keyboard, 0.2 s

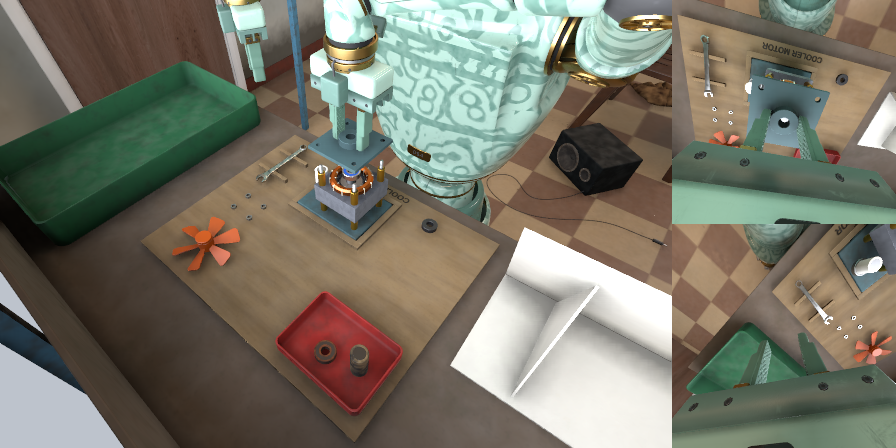R -162 365 699, 0 100 0, 32 0 -95, 39. L 11 373 496, 0 100 0, 76 0 -65, 37. Base. Camera 1375, -2 76 65, 100 3 0

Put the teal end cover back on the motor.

L> d1 f3 x10
